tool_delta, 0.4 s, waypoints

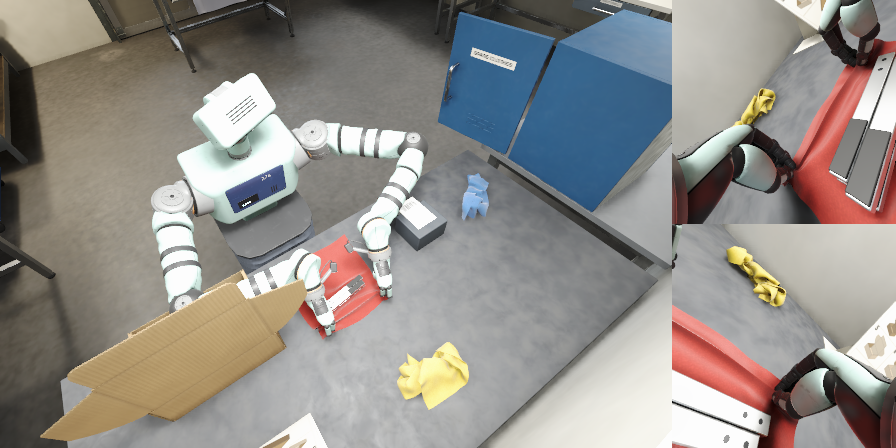R -88 908 341, 1 100 -3, 36 -3 -93, 0, tips 13 38 102, 14 48 104, 4 45 103. L 67 906 438, 1 100 -4, -30 4 95, 0, tips 10 -40 101, 17 -45 104, 3 -46 104. Base. Camera 925, -6 79 61, 100 7 0

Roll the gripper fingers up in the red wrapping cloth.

R497496488493500498500t504523488i502482492m500495498 L501509487507500497500t506480488i499516493m501508496 B500500500
